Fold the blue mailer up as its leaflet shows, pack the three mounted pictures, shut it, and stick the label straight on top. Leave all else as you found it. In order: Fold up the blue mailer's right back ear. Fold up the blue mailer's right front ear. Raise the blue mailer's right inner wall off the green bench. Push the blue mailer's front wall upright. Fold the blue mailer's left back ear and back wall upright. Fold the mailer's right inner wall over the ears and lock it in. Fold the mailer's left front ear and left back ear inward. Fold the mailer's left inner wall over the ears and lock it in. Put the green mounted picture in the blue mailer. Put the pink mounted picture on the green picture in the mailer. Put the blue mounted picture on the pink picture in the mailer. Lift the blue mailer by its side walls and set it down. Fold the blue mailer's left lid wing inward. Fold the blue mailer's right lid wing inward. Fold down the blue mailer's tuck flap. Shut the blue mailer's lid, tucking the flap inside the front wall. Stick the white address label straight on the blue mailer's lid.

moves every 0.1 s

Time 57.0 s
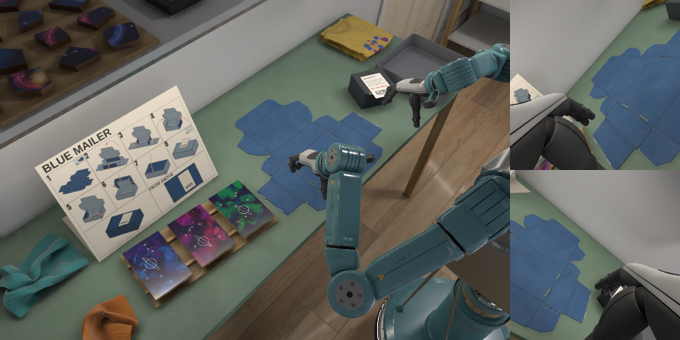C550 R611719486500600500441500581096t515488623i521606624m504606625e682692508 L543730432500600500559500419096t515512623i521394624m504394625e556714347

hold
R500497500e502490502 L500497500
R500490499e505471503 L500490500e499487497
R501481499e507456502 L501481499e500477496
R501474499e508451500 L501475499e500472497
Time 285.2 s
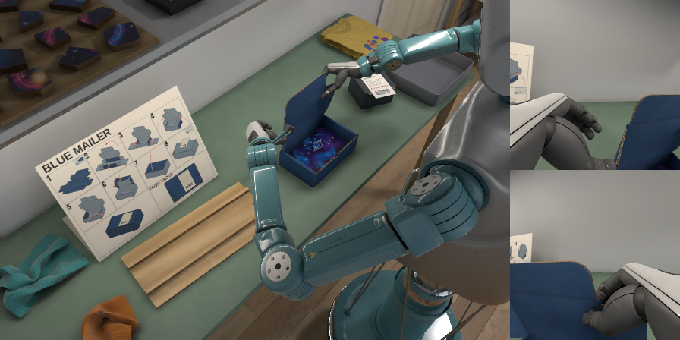C550 R557724510445562443428500569000t515542624i522553625m504554625e672680523 L520721465555562556572499431042t515482624i521425626m504425625e523697349

hold
hold
Ri495485492m504489494
L500504502
L499512507500499500500
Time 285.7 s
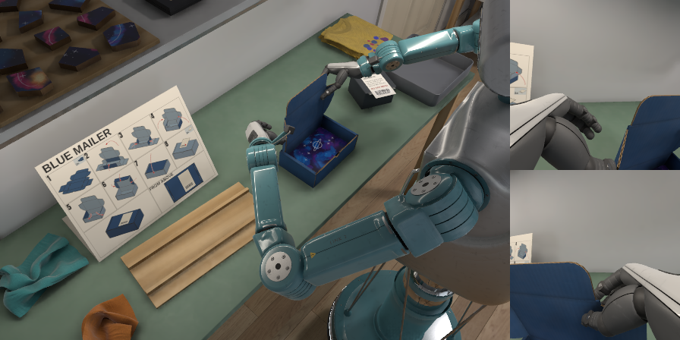C550 R557724510446562443428500569000t516541624i524552625m504553625e672680523 L520721465555562557572499431042t515482624i521425626m504425625e523697349

L499517510
L499519511500498500500
L501515510
L506507509
L509501508
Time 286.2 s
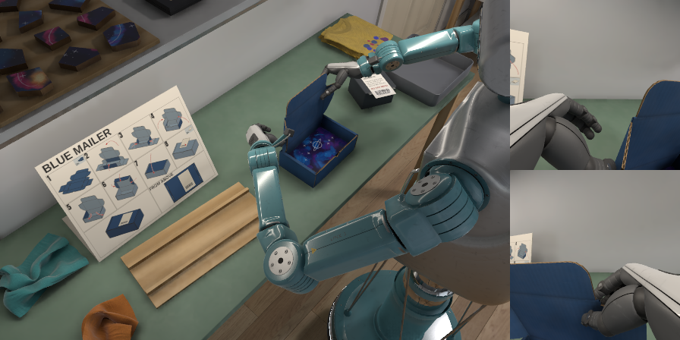C550 R557724510446562443428501569000t516541624i524552625m505553625e672680523 L520729471554562558574499432041t515481624i521425626m504425625e525701355

Rt503531484i495483492m500488493 L510500507
L511500507
L511500507
L510500507
L510500508t501501501
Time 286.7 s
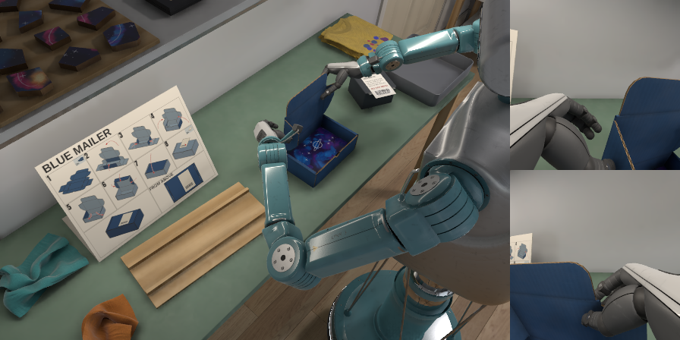C550 R557724510446562443428500569000t516541624i524552625m502553625e672680523 L525729474553562558574499432041t514481624i521425626m504425625e527704358

L508500507
L504500504
Lt502501500
hold
Lt503501500
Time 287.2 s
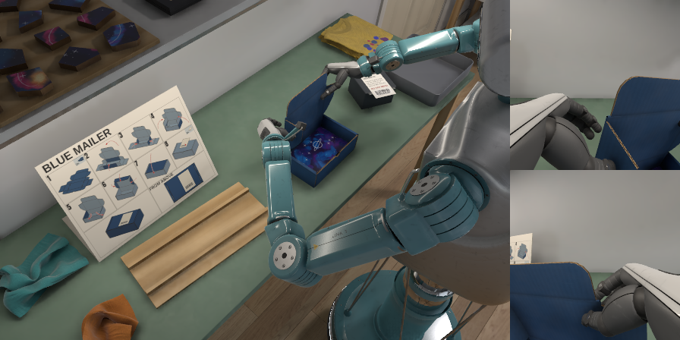C550 R557724510446562443428500569000t515541624i524552625m502553625e672680523 L527729476554562558574499432042t514482625i521425626m504425625e528705359

Rt502517494i497491496m502493497 L502500501t502493500i500507500m500506500
Rt500501500i500499500m500499500 L504500501t501487500i500512500m500512500
Rt500499500i501501500m500501500 L505500501t501487500i500513500m500512500
Rt500499500i501502500m499502500 L504500502t501487500i500509500m500512500
Rt500499499i500502499m500502499 L504500503t501494500i500507500m500506500
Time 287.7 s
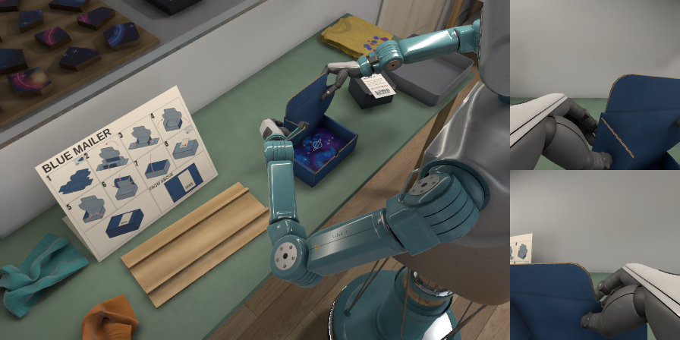C550 R557723510445562443428500569001t515538625i524554625m503555625e672680523 L529729477554562558574499432020t514472625i521437626m504437626e529705360

Rt500498500i500503500m500503500 L505500505t501493499i500501499m500500499
Rt500493499i499507500m500507500 L505500505t502491497i499506498m500504498
Rt500493500m501506501 L504500505t503480493i499513495m500508497
Rt500495500i498505500m501504500 L503500505t504472488i499520492m500512495
L502500504t505471487i499521491m501511495
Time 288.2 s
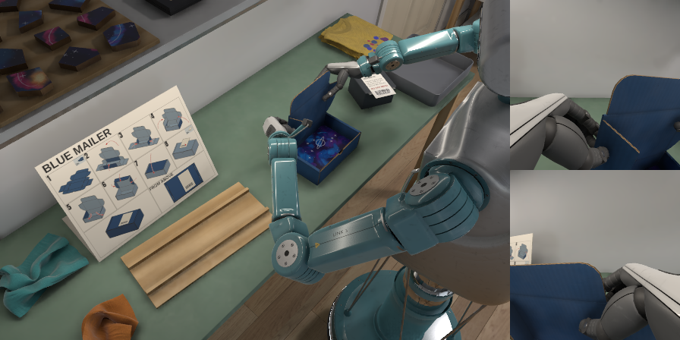C550 R557723510445561443428500569015t515532624i523561625m503562625e672680523 L531729479554562558574499432004t514462623i521443625m504442625e530707362

Ri498501500m501501500 L502499504t504475489
L502499504t503477490
R503502504501500499500 L501499504t501483493i497510496m500504499
R509505510502499498500 L501500503t500487495i497508497m500503500
R513507515503499498500 L501500502t500490496i498506497m499502499
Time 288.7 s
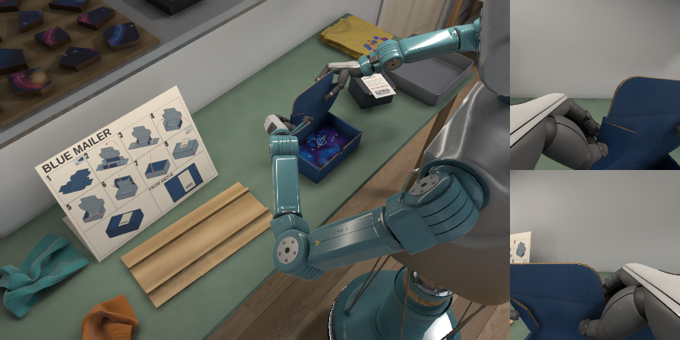C550 R559725512447563444428501569017t515531624i521562625m504562625e673678523 L532729481553562558574499432000t516460622i521446624m505445624e530707364

R514508516504499497500 Lt500495498i499504499m500501500
R514508517504499497500 Lt500497499i499502499m499500500
R514507516504498497500 Lt499498499
R511506513 Lt500498499i500502499
R505503506501499499500 Lt500496499i500504499m501502499
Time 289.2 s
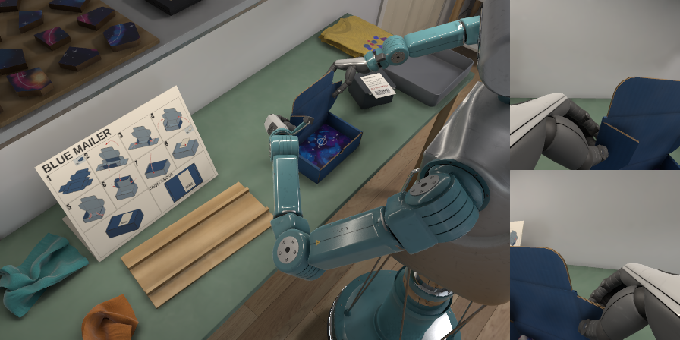C550 R566729520451569447426500567017t515531624i521562625m504563625e676673524 L532729481553562558574499432004t514463623i521444624m503444624e530707364

Lt501493498i500506499m501503499
Lt501490498i500507498
Lt501491498
L500500500t501492498i500506498
Lt501495498i499504498
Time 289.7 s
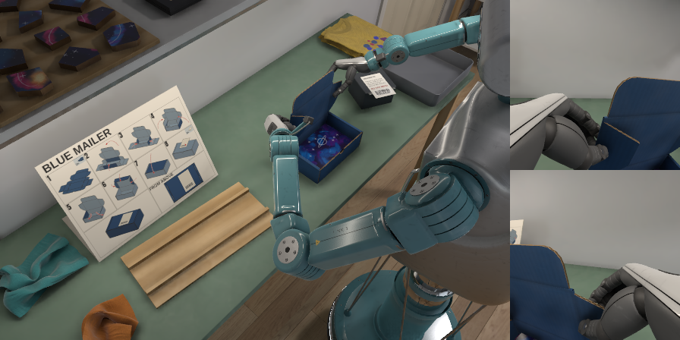C550 R566729520452569446426500567017t515531624i521562625m504563625e676673524 L532729481553562558574499432003t514462624i521445625m504444625e530707364

Lt501497499i499503499m500501499
R503500502500501500500 Lt500499500i500502500m500501500
R512500507501502501500 Lt500499500
R518500510502503502500
R513500507 Li500502499
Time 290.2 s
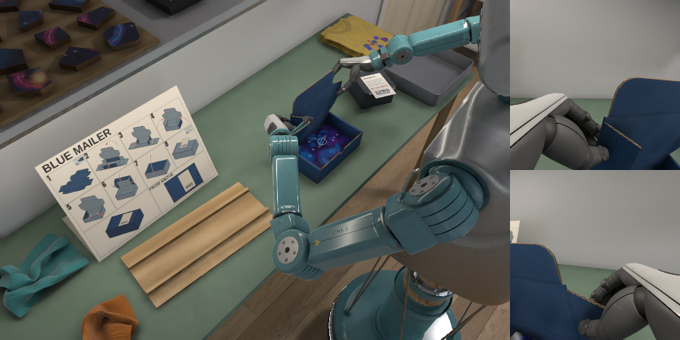C550 R570729523449569449428498569017t515531624i521562625m504563625e680672524 L532729481553562558574499432005t514464624i521444626m504443625e530707364

R505500502
Lt501499500i500501499m500501499
hold
Rt500504500i500498501m500496500 Lt502500500
Rt500506500i500497501m500495500 Li499500500
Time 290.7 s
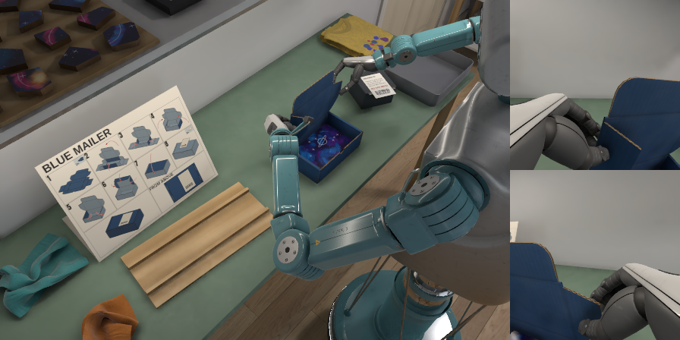C550 R572729523449569449428497569016t515532624i521562625m504562625e681671523 L532729481553562558574499432006t514464624i522444625m504443625e530707364

Ri500495500m500495500 Li499501500
Rt500505500i500493500m500495500 Lt501497499i500502499
Rt500505500i500494500m500495500 Li500503499
Rt500505500i500494500m500494500
Rt500505500i500495500 Lt501495499i500504499
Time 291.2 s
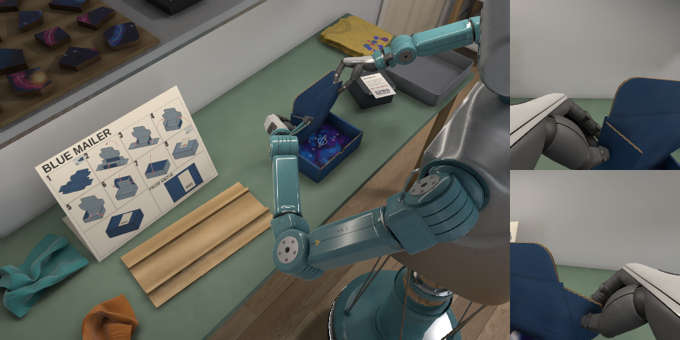C550 R572729523449569449428497569001t515539625i521554626m504554626e681671523 L532729481553562558574499432006t514464624i521444625m504443625e530707364

Rt501508497i500494497m500497498 Lt501493498m500502499
Rt502520491i499487494m500494496 Li500505498
Rt504530484i498480489m501491494
R500500500500501500500t504531484m501490494 Lt501495499i499504499
R501500498500505500500i498479489m501489494
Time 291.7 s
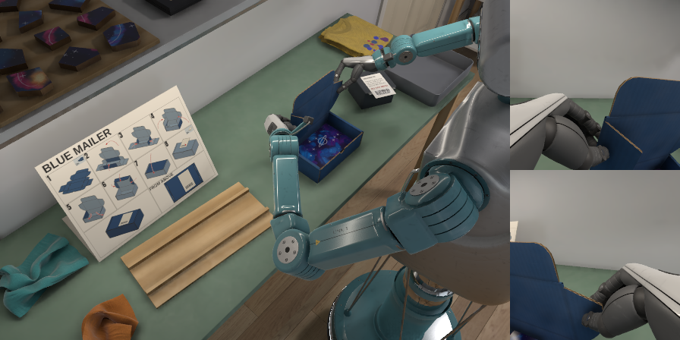C550 R572729523449569450428497570000t515541624i521552625m505553625e681672523 L532729481554562558574499432005t514464624i522444625m504443625e530707364

R502500497500509500500i498479490
R503501497500511500500
R503500497500512500500 Lt501496499i500503499m500501500
R502500497499512500500 Lt501498499i500502499
R503501494499515501500 Lt501499499
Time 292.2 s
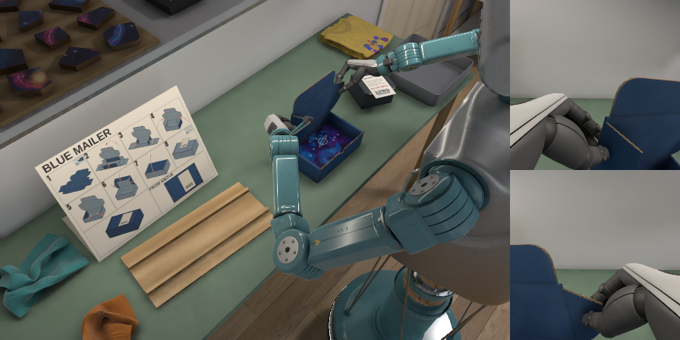C550 R573729522440569460443498582000t515541624i521552625m505553625e686679519 L532729481554562558574499432006t514464624i521444625m504443625e530707364

R504501492500520501500 Lt501499500i500501500
R505501489500522501500 Lt501497500
R504501488499522500500 Lt501493499i500504499
R502501488499521500500 Lt501495499
R500501487499519501500e486527489 Lt501497499i500503499
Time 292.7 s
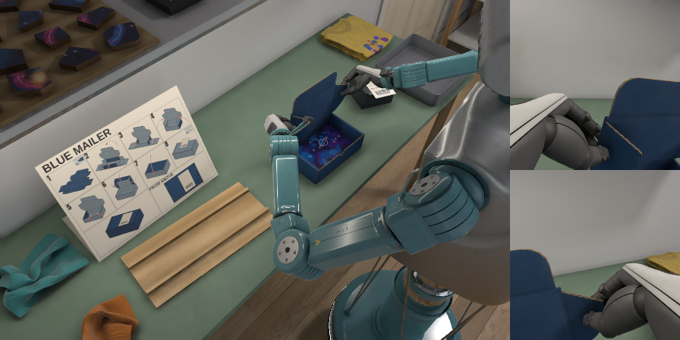C550 R575729519429569486478497598000t514542623i521552625m505555626e686692513 L532729481553562558574499432005t514464624i521444626m504443625e530707364

R499501486499518501500t507529485i498480490m499485492e481528488 Lt501499499i500502499
R498501485499518500500e477531485
R497502485499518500500e473532482 L502500501501500500500t501499500i500501500
R495503485499518500500e469531480 Lt501498500i499502499
R493503485499518500500e465530478 Lt502495499i499504499
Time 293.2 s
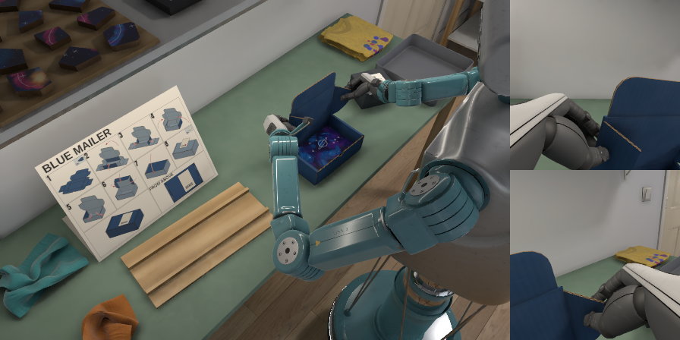C550 R575729514427567511513498599000t513542623i520552626m500554625e675707506 L532728481553562558574500433006t513464624i521444626m504443625e530707364

R492502486499518500500e462527477 Lt502496499
R491502487499518500500i499479489m504488494e462522477 Lt502497499i500503499
R490502488499516499500 Lt502499500i500502499
R490502489499515499500e467516476
R491502491499513500500e472516472
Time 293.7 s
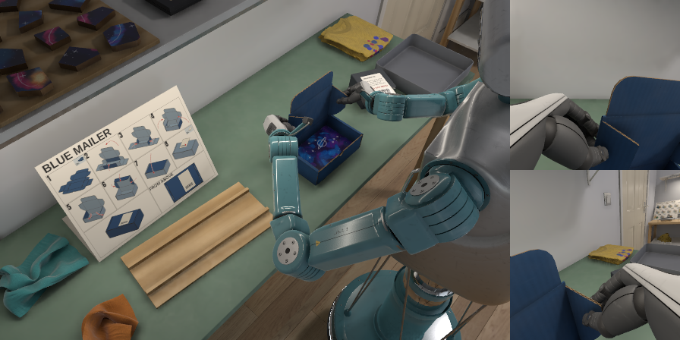C550 R572729510434567534545499589000t515541624i520553626m503552625e657718494 L531729481553562558574500433005t513463624i521444625m504443625e530707364

R493502493499509500500e481511479 Lt502498500i500503499
Re490505490
hold
Lt502499500
Rt504527487i499479490m501491495 Lt502500500i500502500
Rt502513495i500490496m501496498 Li500501500
Rt500499500i499500500m501500500
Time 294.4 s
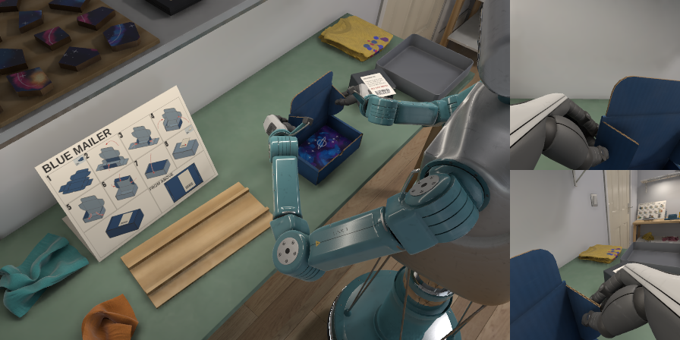C550 R571729509437567540553500585000t515541624i521554626m503552624e653721488 L531729481553562558574500433005t513464624i521444626m504443625e530707364

Ri499501500m500501500 Lt502500500
Rt500499500i499502500m500502500
Rt500499500m500502500 Lm500501500
Rt500496500i500503500m500504500
Rt500490500i501511499m500511500 Lt502498500
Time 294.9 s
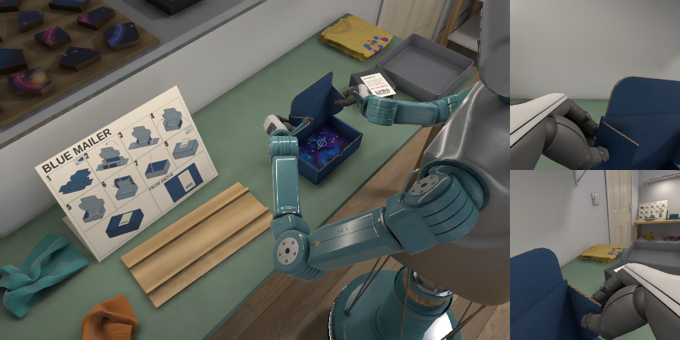C550 R571729508437567539552500585004t515538624i520558626m503556625e652721488 L532729481553562558574500433006t513465624i521444626m504443625e530707364

Rt500485500i501517499m500516500
Rt500483500i501520497m501520499 Lt502499500
Ri501512499m502518499
Rt500494500i500503500m502512498
Ri500498501m501506499
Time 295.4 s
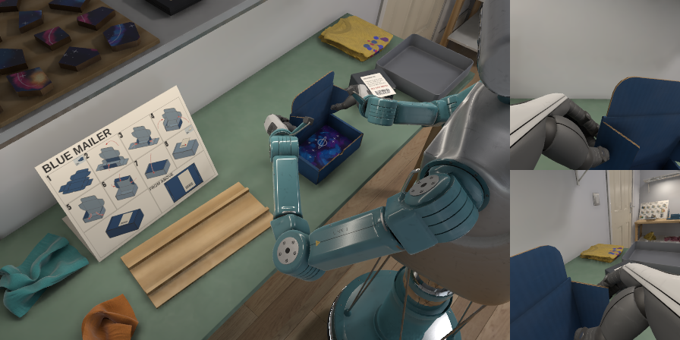C550 R570729508437567539552500585047t515519624i521578624m505583624e652721489 L532729481553561558574500432007t514465624i521444626m504443625e530707364

R503498500500497500500i500497501m501501500e507501499 Lt502499500i500501500
R508496500500493500500m499494502e518502498
R512494502501489500500i500497500m499492502e527499504
R514493504501486499500i500497500m499493501e532493514 Lm500500499
R515491507501483499500e538485522 Li500501499
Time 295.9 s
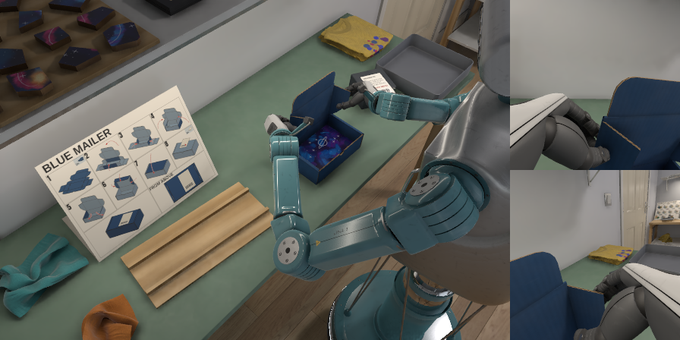C550 R575727509432568529538499592043t515518624i521575625m504577625e662720491 L532729481553561558574500432007t514466624i521443626m504443625e530707364

R516489508500480500500i500501500e545477528
R518488510500478500500i500501500m500499500 Lm500501500
R518488510500478500500 L500500501t501497499
R510491510500478500500 Lt501495499i500503499m500502500
R501496510500478501500
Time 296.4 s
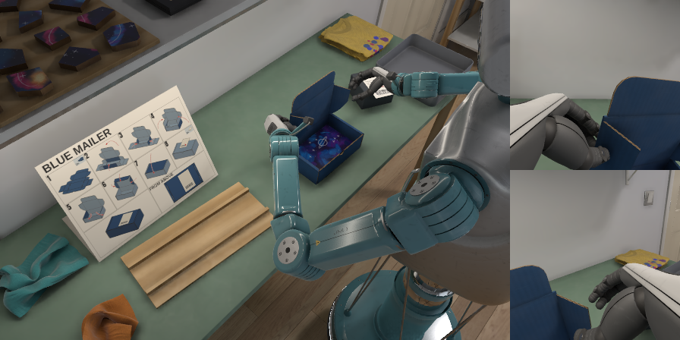C550 R582721512427568501500498600042t515519624i521575625m504575625e687703505 L532729481553561558574500432007t514465624i521443625m504442625e530707364

R496499511499478502500
R495500512499478503500e518459517 Lt502497499
R494500512499478503500e512462516 Lt502498499i499502499
R494500512499478502500
R494500512499478502500
